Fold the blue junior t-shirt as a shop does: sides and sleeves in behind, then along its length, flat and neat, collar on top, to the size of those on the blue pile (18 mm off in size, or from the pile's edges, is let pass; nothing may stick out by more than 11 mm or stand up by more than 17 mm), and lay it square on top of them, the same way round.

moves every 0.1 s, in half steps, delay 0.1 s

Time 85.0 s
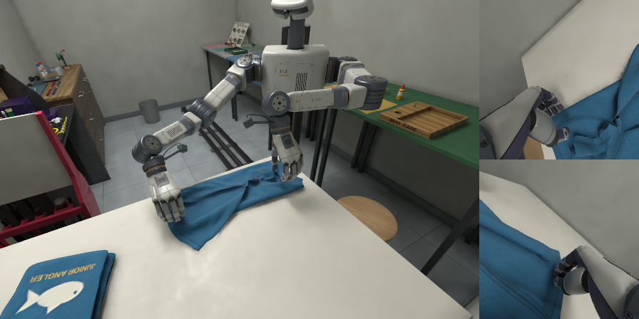C535 R444634363513597478552474418000t514543624i521553625m504553625r487551622l473553609e452600467 L523621394491598519455479587036t515478624i521428626m504428625r488427621l472425609e597570430

L492498507501496502500t500515500i500486500m500485500r500486500l501488501
L488498511504492503500t500513500
L487498514504490503500r500494500
L485500518505490504500t500502500l500498499
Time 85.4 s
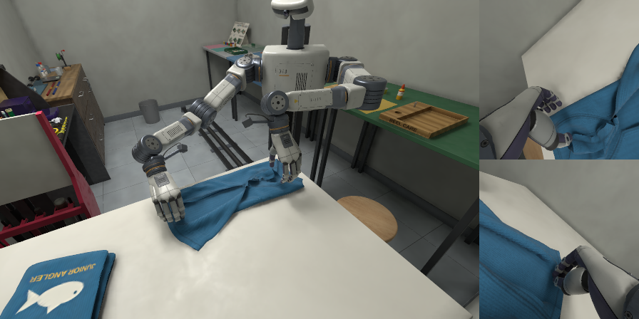C535 R444634363513597478552474418000t514543624i521553625m504553625r487551622l473553609e452600467 L522621395489598519453478586061t515491625i521415626m504415625r488415622l473413610e596571431

L484502516505490504500
L484504516506488503500
L482508517506488503500l499496499
L483512519506486503500
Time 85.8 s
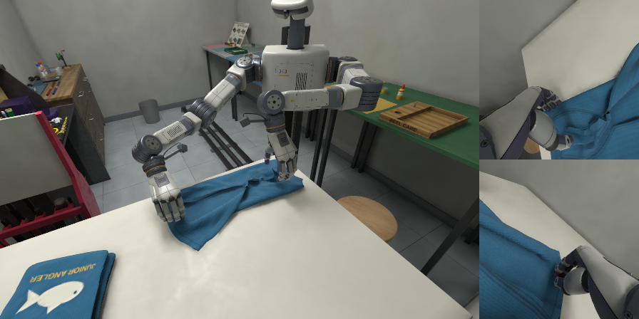C535 R444634363513597478552474418000t514543624i521553625m504553625r487551622l473553609e452600467 L519621398486597521448474581065t515493625i521414626m504413625r487413622l473414610e593572431

L484514516505488504500
L487518514505488504500l500499500e489508501
L488520511505488504500e489508501
L491522509504488503500
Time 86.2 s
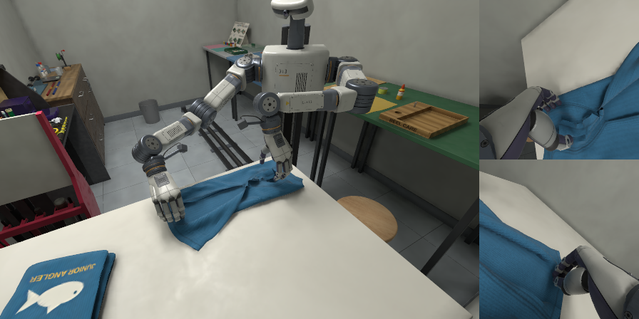C535 R444634363513597478552474418000t514543624i521553625m504553625r487551622l473553609e452599467 L516624401481595523442470576065t515493625i521414626m504413625r487413622l472410609e591574431

L494520506504490503500
L496516505504492503500
L496514505504494503500
L491510509
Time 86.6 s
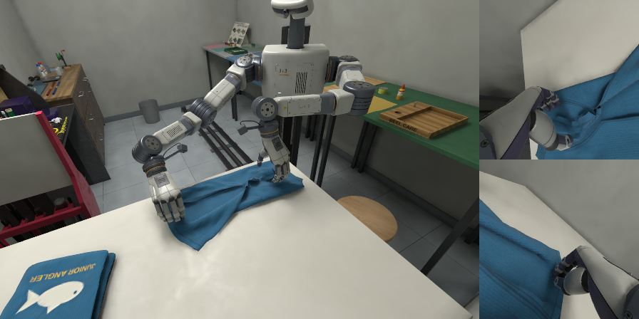C535 R444634363514597478552474418000t514543624i521553625m504553625r487551622l473553609e452599467 L515627403478594525438467571065t515493625i521414626m504413625r487413622l473411609e589576432

L484508513e488492502
L477504517e481486504
L474502519e478484505
L474500519e476490506
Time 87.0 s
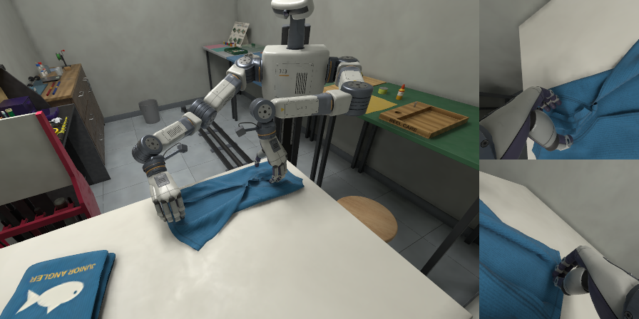C535 R444634363513597478552474418000t514543624i521553625m504553625r487551622l473553609e452600467 L512629405477594525437466570065t515493625i521414626m504413625r487413622l473411609e587575432

L475500521e476496506
L474502524e476500506
L474500524e480500509
L473500522e477500508
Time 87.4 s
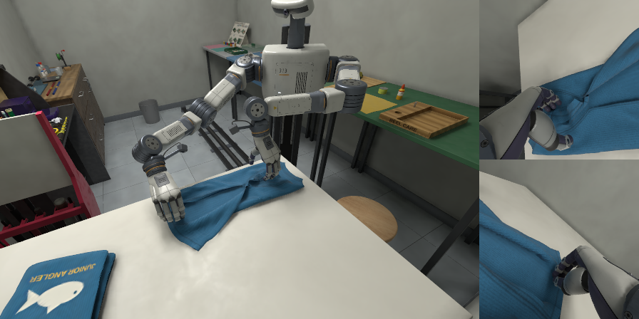C535 R444634363513597478552474418000t514543624i521553625m504553625r487551622l473553609e452599467 L507629409477594525437466570065t515493625i521414626m504413625r487413622l473411609e583574434

L475502521e480500509
L473502522
L474504524
L476502523
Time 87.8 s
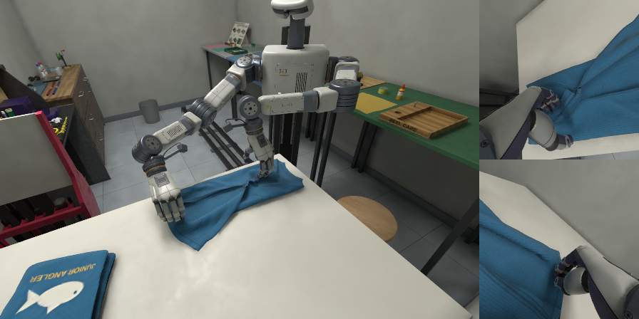C535 R444634363513597478552474418000t514543624i521553625m504553625r487551622l473553609e452600467 L502629413477594525437466570065t515493625i521414626m504413625r487413622l473411609e579574435

L478506522
L480506518
L483506514
L490502508
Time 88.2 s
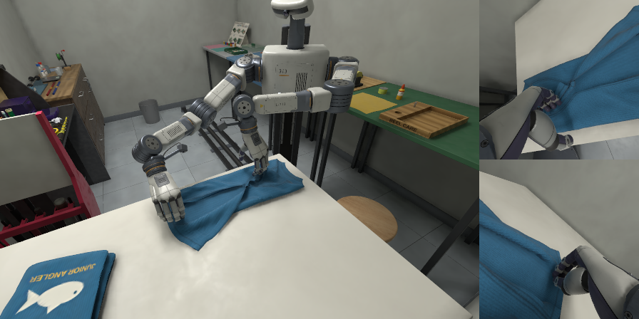C535 R444634363513597478552474418000t514543624i521553625m504553625r487551622l473553609e452599467 L498630417477594525437466570065t515493625i521414626m504413625r487413622l473411609e575575437

hold
hold
hold
L498492501
L498484501
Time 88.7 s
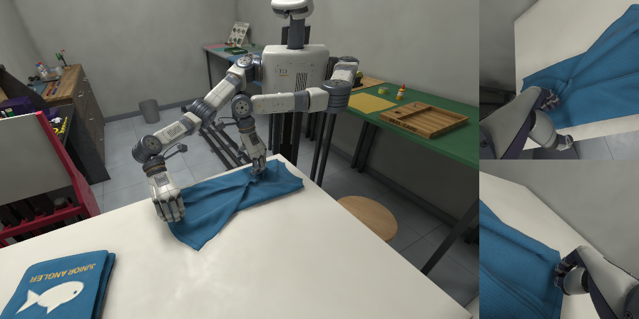C535 R444634363513597478552474418000t514543624i521553625m504553625r487551622l473553609e452599467 L497631418477594525437466570065t515493625i521414626m504413625r487413622l473411609e573575438

L499474498
L502470495
L503466489
L505464484
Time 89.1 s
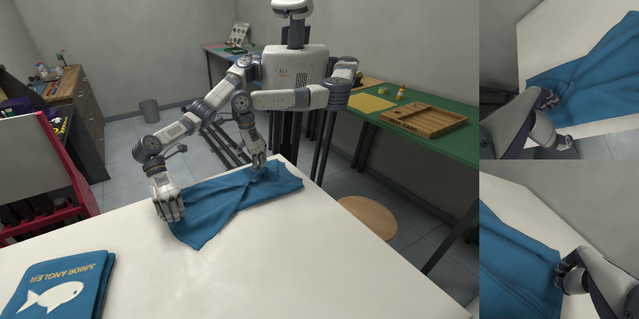C535 R444634363513597478552474418000t514543624i521553625m504553625r487551622l473553609e452599467 L497626418477594525437466570065t515493625i521414626m504413625r487413622l473411609e573573438

L508464477
L511468471
L515474464
L517478461
